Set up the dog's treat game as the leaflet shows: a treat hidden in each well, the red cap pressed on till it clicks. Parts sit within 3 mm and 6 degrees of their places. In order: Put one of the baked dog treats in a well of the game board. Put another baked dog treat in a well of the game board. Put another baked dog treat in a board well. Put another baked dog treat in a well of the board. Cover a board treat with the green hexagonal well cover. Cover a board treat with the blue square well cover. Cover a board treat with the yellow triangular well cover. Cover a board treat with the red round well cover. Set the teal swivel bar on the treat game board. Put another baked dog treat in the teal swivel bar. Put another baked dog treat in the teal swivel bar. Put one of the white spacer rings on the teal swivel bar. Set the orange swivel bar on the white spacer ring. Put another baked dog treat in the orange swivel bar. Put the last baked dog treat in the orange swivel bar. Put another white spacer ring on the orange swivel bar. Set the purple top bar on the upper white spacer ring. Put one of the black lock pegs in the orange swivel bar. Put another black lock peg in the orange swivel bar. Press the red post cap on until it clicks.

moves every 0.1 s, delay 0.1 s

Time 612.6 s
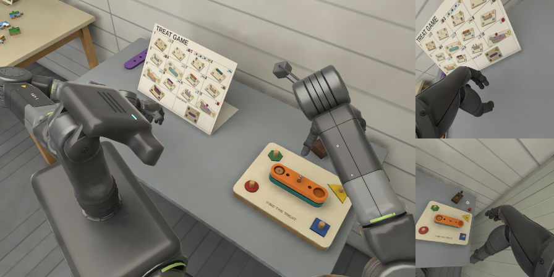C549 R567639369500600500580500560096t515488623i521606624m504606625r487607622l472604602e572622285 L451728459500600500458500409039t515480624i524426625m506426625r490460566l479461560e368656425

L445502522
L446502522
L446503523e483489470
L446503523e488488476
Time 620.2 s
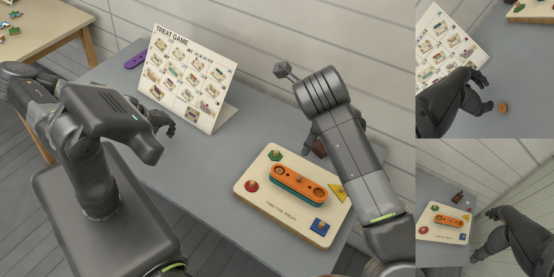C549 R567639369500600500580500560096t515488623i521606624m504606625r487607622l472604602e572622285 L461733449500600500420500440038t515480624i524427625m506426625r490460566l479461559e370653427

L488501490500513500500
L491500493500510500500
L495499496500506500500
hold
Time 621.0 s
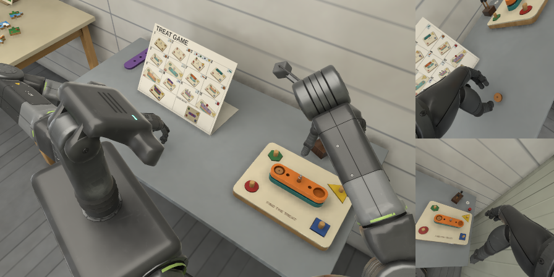C549 R567639369500600500580500560096t515488623i521606624m504606625r487607622l472604602e572622285 L456734444500600500409500458039t515480624i524427625m506426625r490460566l479461559e365650422

L501530499
L501529500
L501523499
L501515499
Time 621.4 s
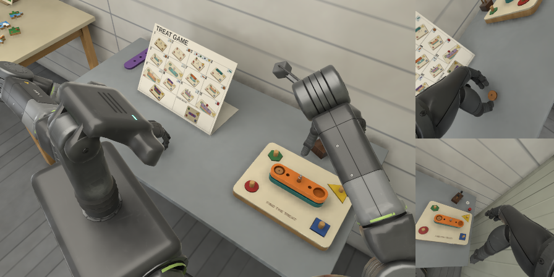C549 R567639369500600500580500560096t515488623i521606624m504606625r487607622l472604602e572622285 L456744444500600500409500458039t515480624i524427625m506426625r490460566l479461559e369653426

L501510499
L500507499
L500503499
hold
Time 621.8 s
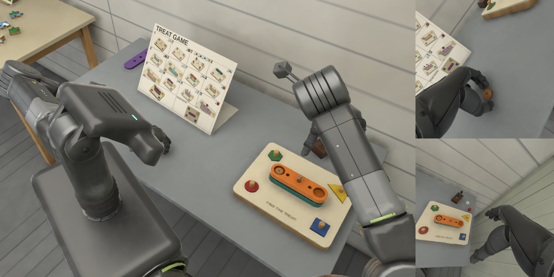C549 R567639369500600500580500560096t515488623i521606624m504606625r487607622l472604602e572622285 L456750444500600500409500458039t515480624i524427625m506426625r490460566l479461559e372654429

hold
L500499500e501498502
L500498500t500497500i500502500m500502500e501497502
Lt500492500i500508500m500508500e500498501
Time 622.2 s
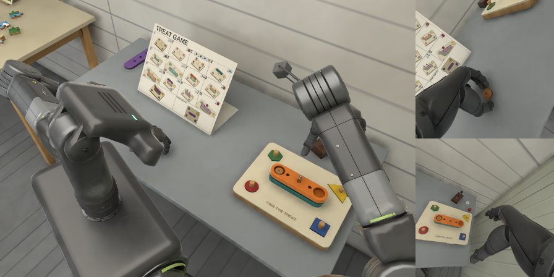C549 R567638369500600500580500560096t515488623i521606624m504606625r487607622l472604602e572622285 L456750444500600500409500458039t515480624i524427625m506426625r490460566l479461559e372654429

Lt500488500i500512500m500512500
Lt500492500i500508500m500508500
Lt500497499i500501499m500501499r500500498l500500499
Lr500500497l500500498
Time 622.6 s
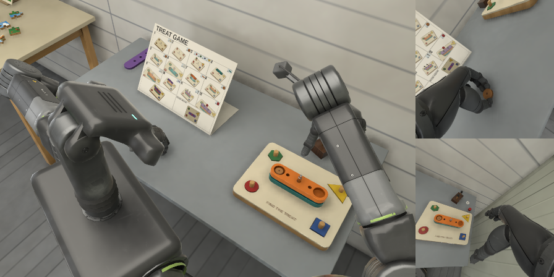C549 R567639369500600500580500560096t515488623i521606624m504606625r487607622l472604602e572622285 L456749444500600500409500458022t515472625i524435626m507435626r490460566l479461559e372653429

Lt501494499i499502499m500502499
Lr500500497l500500498
Lt500496500i500504500l500499498
Lt500496499r500499498
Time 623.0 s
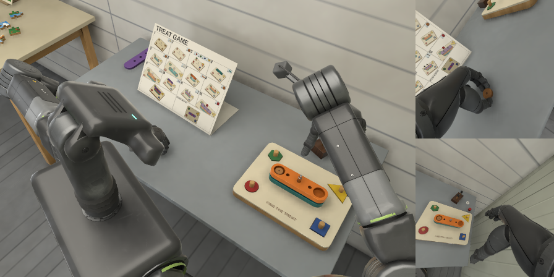C549 R567639369500600500580500560096t515488623i521606624m504606625r487607622l472604602e572622285 L456750444500600500409500458022t515471624i523434625m507434625r490460563l479461557e372653429

Lr500499498
Ll500500499
L501494499
L501486499
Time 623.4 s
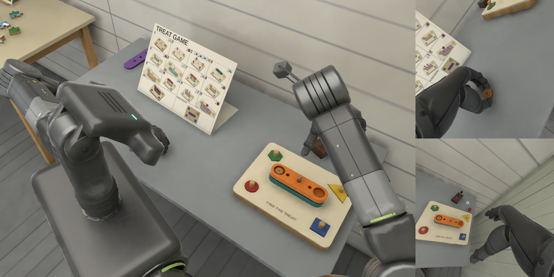C549 R567639369500600500580500560096t515488623i521606624m504606625r487607622l472604602e572622285 L456749444500600500409500458022t515472624i524435625m507435625r490459561l479460555e372653429

L508478495
L521474488500501500500
L537476481
L547481476
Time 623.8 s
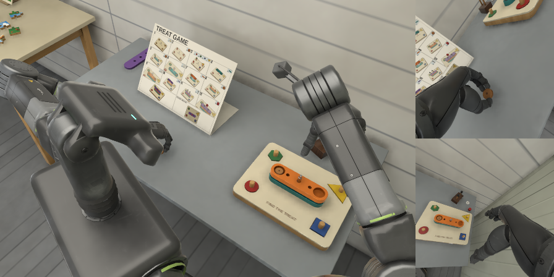C549 R566638369500600500580500560096t515488623i521606624m504606625r487607622l472604602e572622285 L461741441500600500409500459022t515472624i524435625m507435625r490459561l479460555e371652428

L552486474500501500500
L554489472500502500500
L554491471
L553491469500501500500
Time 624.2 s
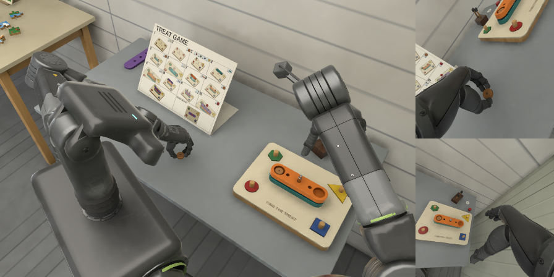C549 R567639369500600500580500560096t515488623i521606624m504606625r487607622l472604602e572622285 L482736431500600500408500460022t515472624i524435625m507435625r490459561l479460555e387655441

L552492467500501500500
L550492465500502500500t502495499
L548491463e570507510
L546491461e572504504
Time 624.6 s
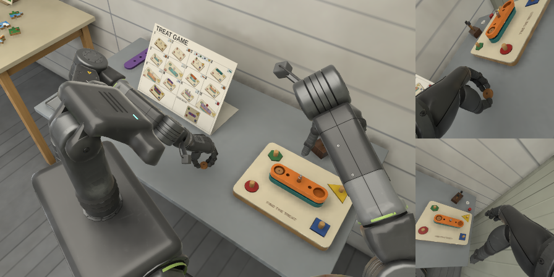C549 R567639369500600500580500560096t515488623i521606624m504606625r487607622l472604602e572622285 L503733419500600500408500462022t515472624i524435625m507435625r490459561l479460555e414659450

L545491460501501499500
L543491458500502499500
L542491457
L541491456500501500500e565503481
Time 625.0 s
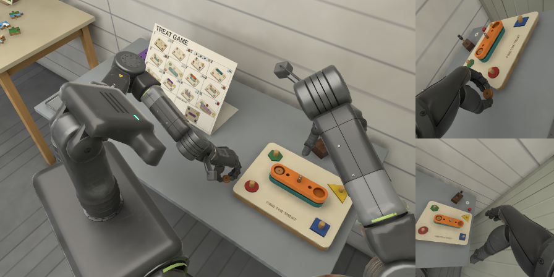C549 R567639369500600500580500560096t515488623i521606624m504606625r487607622l472604602e572622285 L521730403500600500407500464022t516472624i524435625m507435625r490459561l479460555e442661450

L540491455500501500500e563501476
L539491454e559501472
L537492455500502499500e552502470
L535492456e548502467
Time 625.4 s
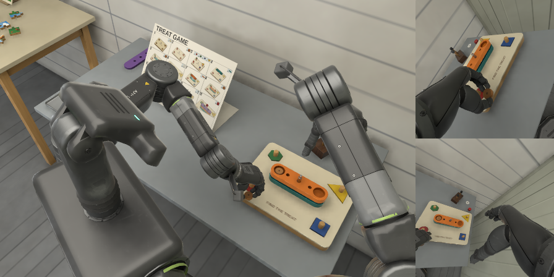C549 R567639369500600500580500560096t515488623i521606624m504606625r487607622l472604602e572622285 L538727385500600500407500464022t516472624i524435625m507435625r490459561l479460555e467662442

L530492463t500495499m500501500e539501470
L523494471500501500500
L513496483
L505497492
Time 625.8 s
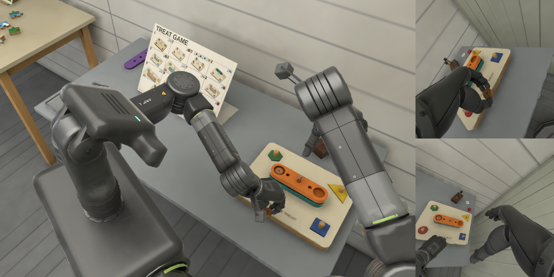C549 R567639368500600500580500560096t515488623i521606624m504606625r487607622l472604602e572622285 L550725371500600500406500466022t515472624i524435625m507435625r490459561l479460555e483663430

hold
hold
hold
hold
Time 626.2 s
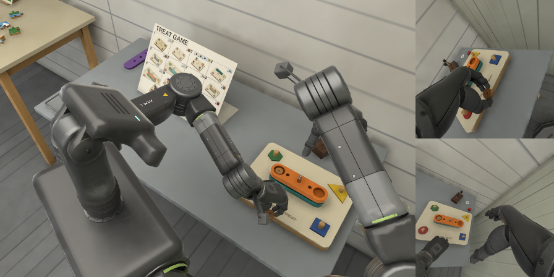C549 R567639369500600500580500560096t515488623i521606624m504606625r487607622l472604602e572622285 L550724370500600500406500466022t515472624i524435625m507435625r490459561l479460555e485663429

hold
L498499501
L497500501
hold
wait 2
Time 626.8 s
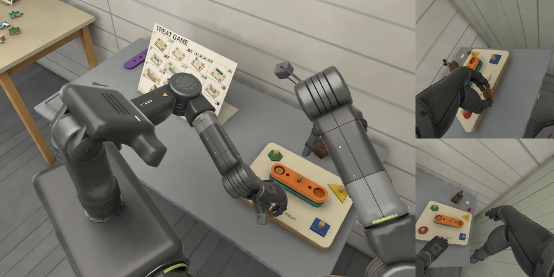C549 R567639368500600500580500560096t515488623i521606624m504606625r487607622l472604602e572622285 L550725370500600500406500467022t515472624i524435625m507435625r490459561l479460555e485663429

B502501499
B510505493
L499499501 B521510485
B533515477
B543519471
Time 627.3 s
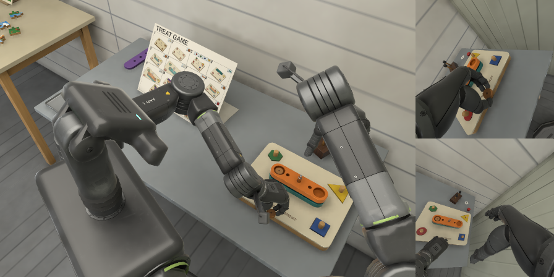C549 R569638369500600501581499558096t515488623i521606624m504606625r487607622l472604602e573622287 L552724371500600500405500468022t515472624i524435625m507435625r490459561l479460555e489663433

B551522465
B556524461
B557525460
B556525461
